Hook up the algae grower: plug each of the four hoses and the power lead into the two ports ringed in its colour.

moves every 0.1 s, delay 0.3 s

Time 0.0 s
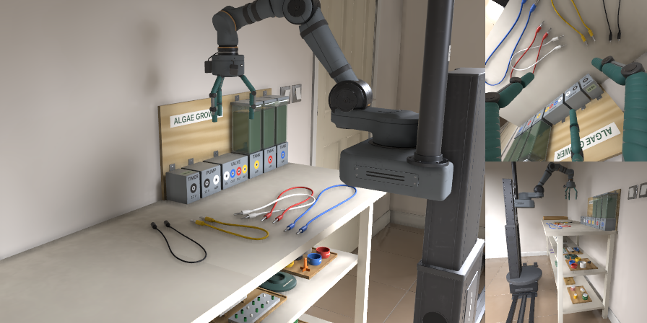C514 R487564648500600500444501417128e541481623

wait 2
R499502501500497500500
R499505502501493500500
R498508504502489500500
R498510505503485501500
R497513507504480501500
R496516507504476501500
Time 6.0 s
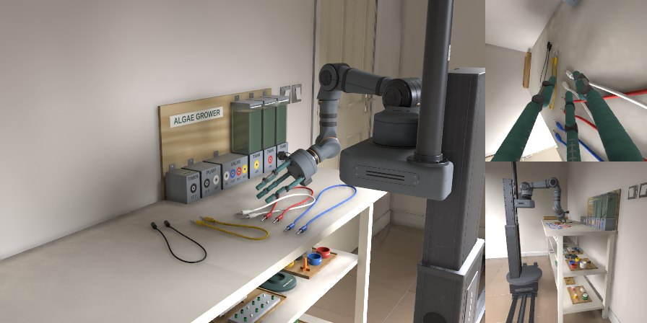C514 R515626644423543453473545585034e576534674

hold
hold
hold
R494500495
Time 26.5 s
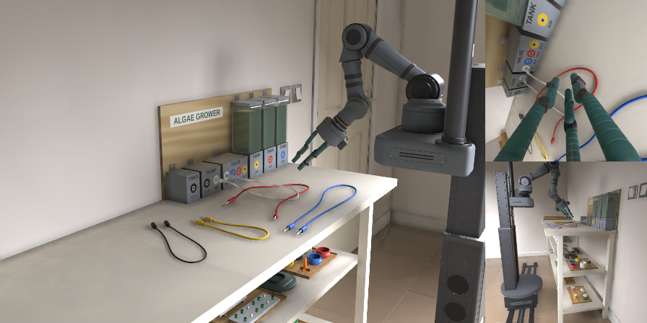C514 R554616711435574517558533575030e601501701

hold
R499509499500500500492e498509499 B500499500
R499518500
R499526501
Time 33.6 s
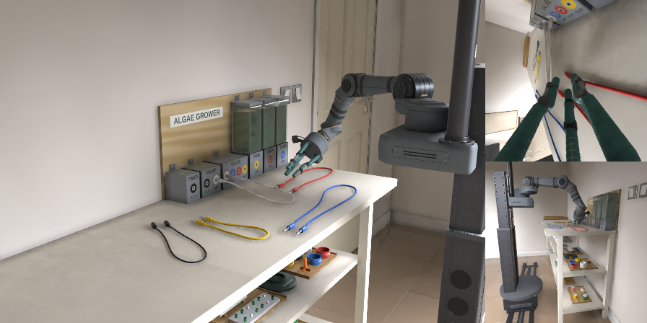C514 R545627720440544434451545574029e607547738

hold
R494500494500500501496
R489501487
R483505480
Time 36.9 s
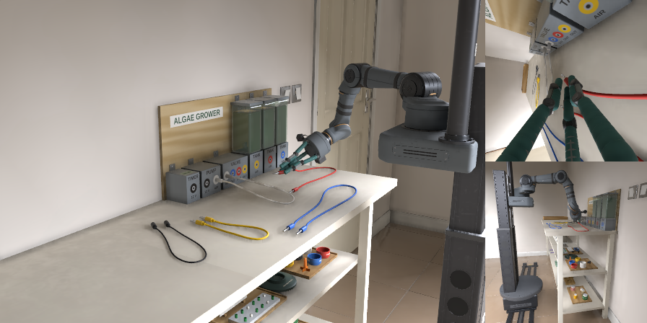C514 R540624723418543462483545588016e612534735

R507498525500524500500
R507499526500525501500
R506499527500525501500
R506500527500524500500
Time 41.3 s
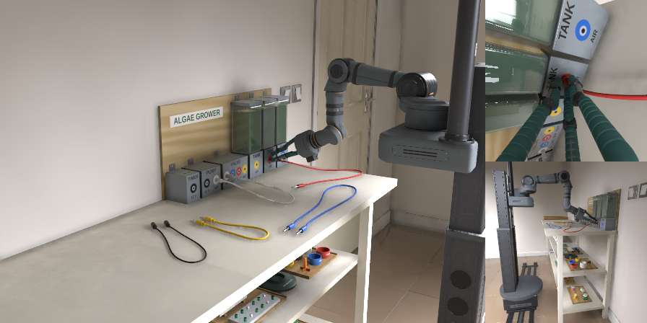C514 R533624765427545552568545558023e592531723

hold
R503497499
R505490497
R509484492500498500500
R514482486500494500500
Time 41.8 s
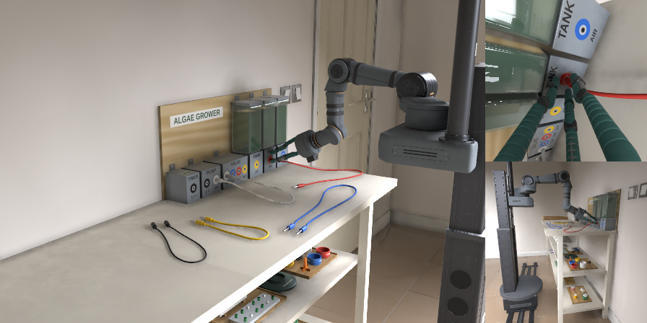C514 R533624764427545551568545558029e592531723

R519486479500487500500
R524493472500480500500
R526499467500476501500
R525503466500473501500
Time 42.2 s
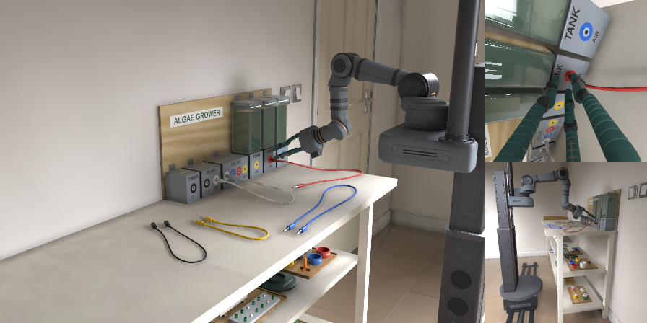C514 R538617760424545547565544562030e599524724

R523506467500473500500
R523507468500473500500
R522507468500473500500
R523508468500472500500
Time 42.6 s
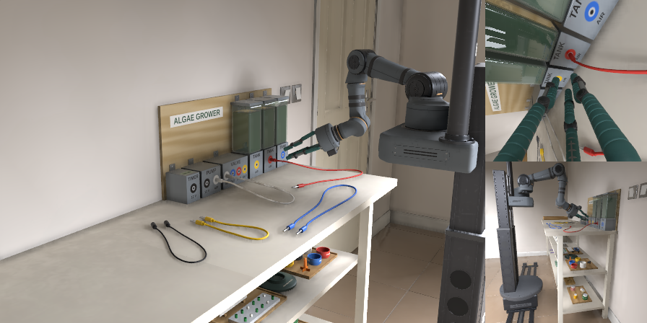C514 R548617746412544518539545580030e617525732

R522509468500473500500
R522511469500475500500
R519511471500478500500
R516512473500482500500
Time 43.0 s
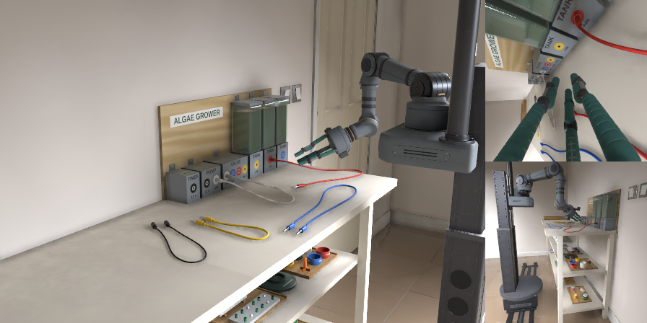C514 R558619732412544483505545589030e628529738

R511513478500486499500
R505513485500490499500
R501510491500494500500
hold
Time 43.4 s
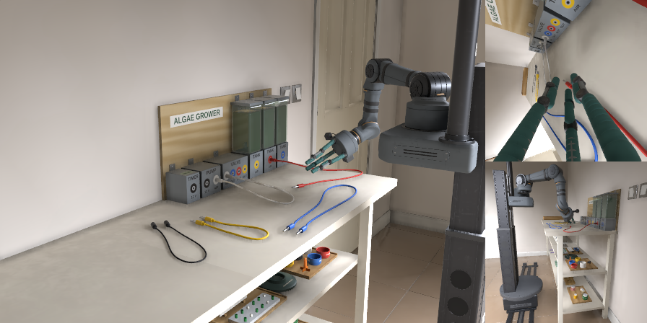C514 R566624720420543458478545587030e629535739

hold
hold
hold
R493501495500500500496
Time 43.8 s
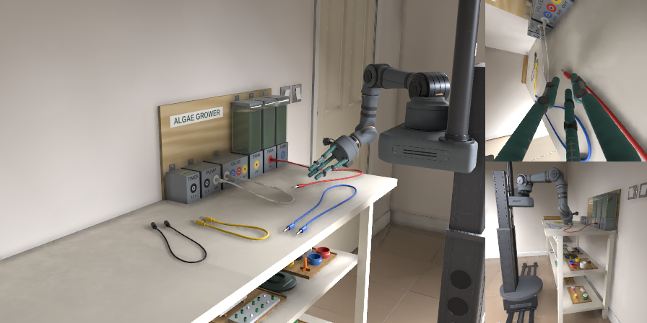C514 R566627717424543452472545585029e628537740

R485502490
R478505484500499500500
R476509482
R480512485499499500500
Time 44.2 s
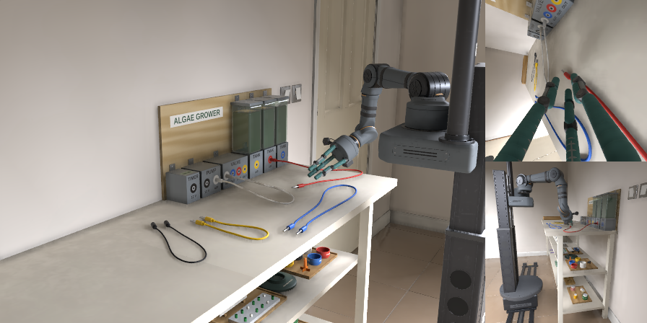C514 R565628715424543452472545585028e625538739

R489513492
R495511497
R498508499
hold
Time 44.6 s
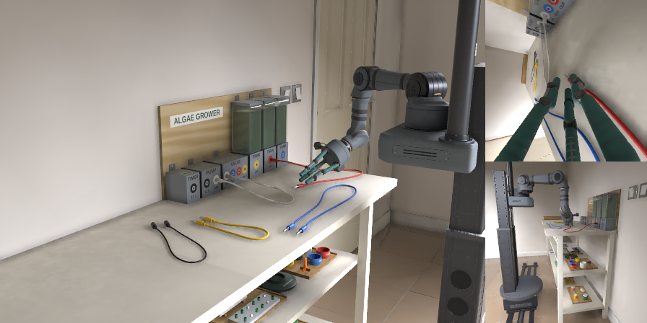C514 R556632709424543450471546584025e617542737

R499504500
hold
hold
R501504500501500499497
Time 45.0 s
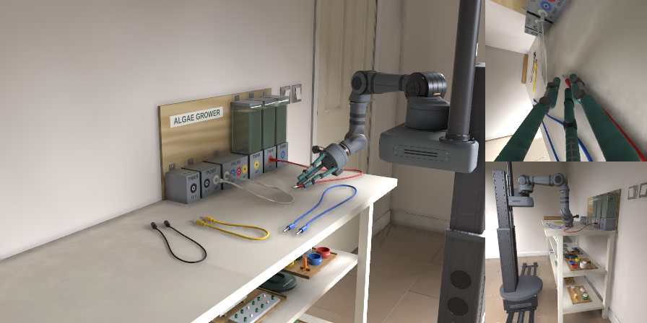C514 R555633708424542450470546584025e616544737

R502503501501500499490
R502503501500500499490
R501502503500501499479
hold
hold
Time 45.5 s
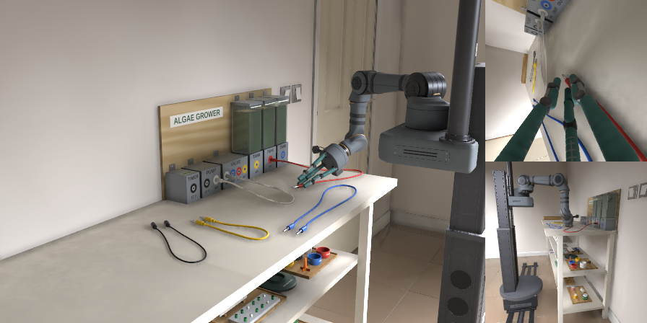C514 R555634708424542450470545584018e617544737

hold
hold
hold
R500499502
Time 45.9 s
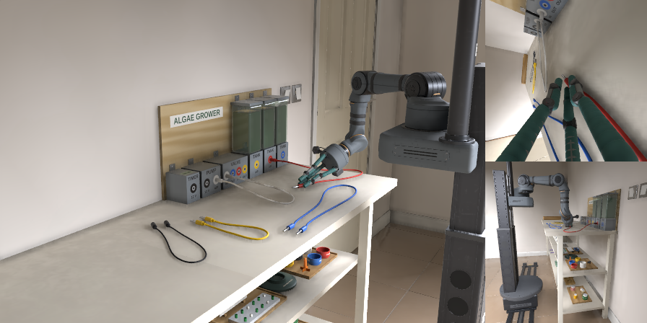C514 R556634708424542450470546584017e617544737

R500493502
R499485500501501500500
R492480499500507500500
R483479499499514500500
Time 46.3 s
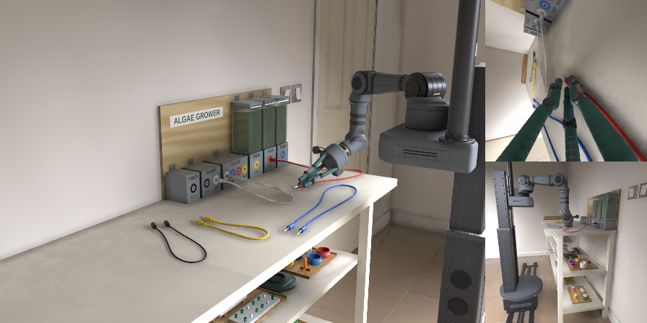C514 R555633709424543451471546584017e617542737

R474483499499520501500
R468489499500524501500e470491475
R466494499500525501500e459496470
R468496499500526500500
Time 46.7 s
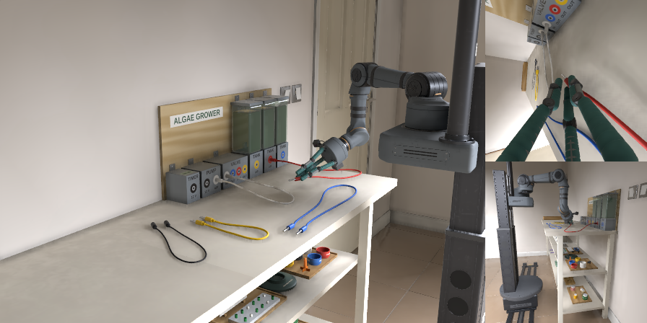C514 R550625709418543463484546588017e612533733

R468498500500526500500
R468500499500526501500
R468500499500526501500
R468499499501526501500
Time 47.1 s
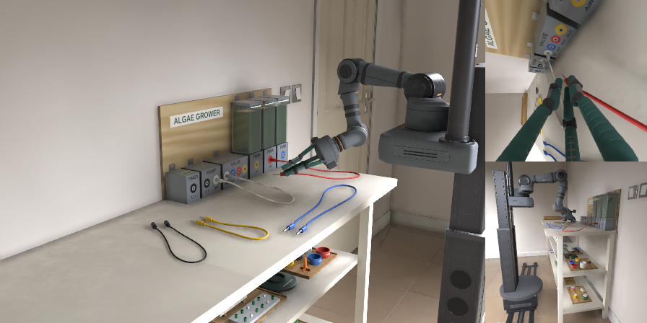C514 R536623708410544495518545587017e591532717

R468498500501524501500
R472499500500521501500
R475501502499517501500
R478502503499514500500
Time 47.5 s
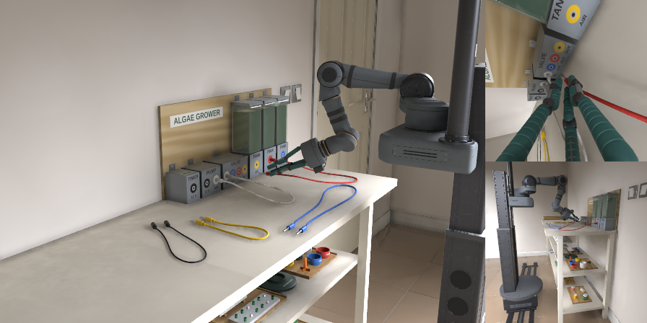C514 R523623708415544528548545576017e571532689

R482503504500511500500
R486503503500508500500
R492502502
R497501501
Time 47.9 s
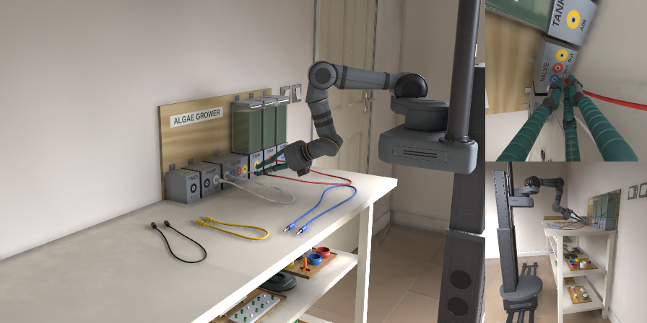C514 R513623710423544547564545563017e562532675

hold
hold
hold
hold
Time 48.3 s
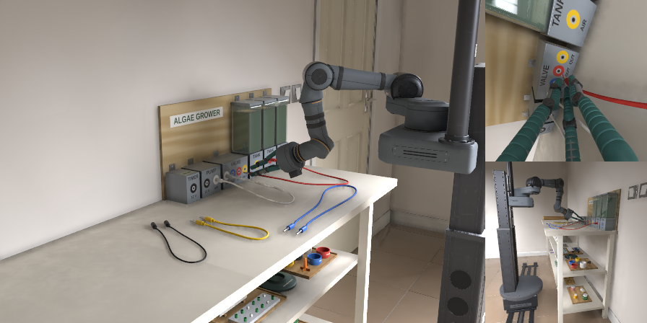C514 R510624711426544551567545559016e561532673

hold
R498500502500500501500
R495500505
R493499507500500501500
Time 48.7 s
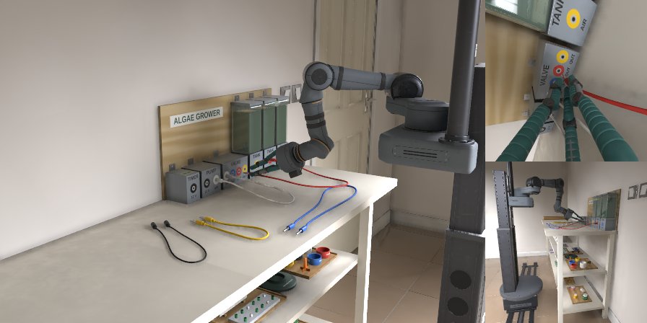C514 R510624711426544551567545559016e561532673

R491499506
R491500506
R491500506
R491500507
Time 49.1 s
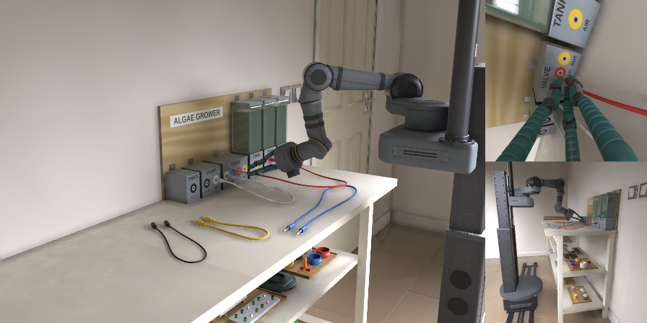C514 R508624713425543551566545559016e560533676

R489499508
R489499507
R489498507501500502500
R487497508502500503500
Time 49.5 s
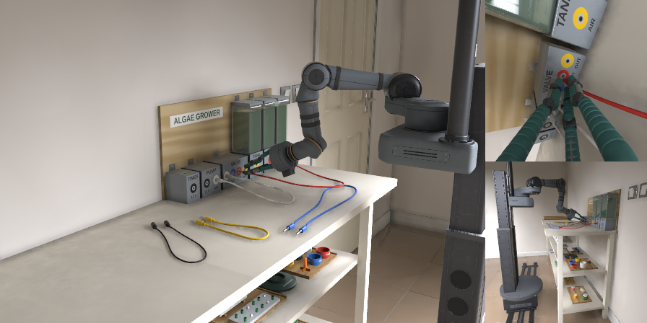C514 R504624716425543551567545559017e559533678

R487497508502500504500
R485497509503500504500
R483497511503500504500
R483497511502500504500
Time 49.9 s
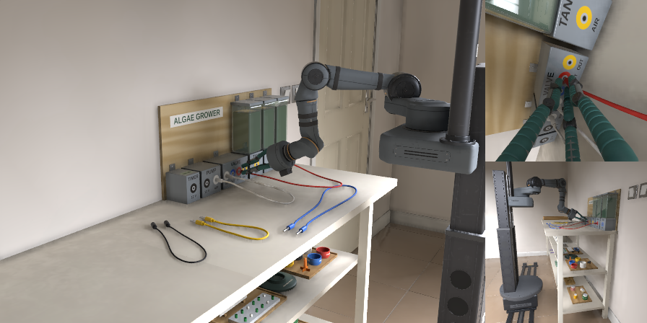C514 R502624717425543551566545559017e559533680

R484497510502500504500
R485497510
R483497511
R482496511
